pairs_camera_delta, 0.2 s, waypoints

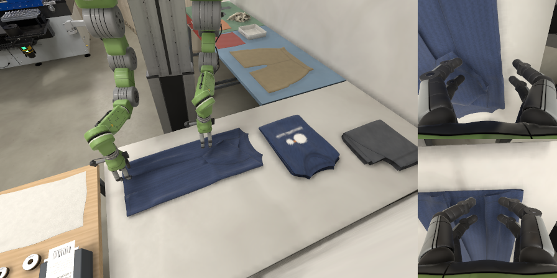R -383 153 858, 0 62 78, -36 -73 58, 39, tips 19 -28 147, 18 28 147, -18 28 147, -18 -28 146. L -23 -9 965, -1 57 82, -18 -81 56, 90, tips 18 53 147, 18 -53 147, -18 -53 147, -18 52 147. Base. Camera 817, -1 -63 -78

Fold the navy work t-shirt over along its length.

R: position x=+15 y=-5 z=+5 rotation rx=-0.1 ry=-1.2 rz=-2.2 thumb thumb_x=+0 thumb_y=+0 thumb_z=+0 index index_x=+0 index_y=-1 index_z=+0 middle middle_x=+0 middle_y=-1 middle_z=+0 ring ring_x=+0 ring_y=+1 ring_z=+0 | L: position x=+0 y=+0 z=+0 grip=+1 thumb thumb_x=+0 thumb_y=+1 thumb_z=+0 index index_x=+0 index_y=+0 index_z=+0 middle middle_x=+0 middle_y=+1 middle_z=+0 ring ring_x=+0 ring_y=+0 ring_z=+0 | base forward=+12 left=+3 turn_left=-2.1
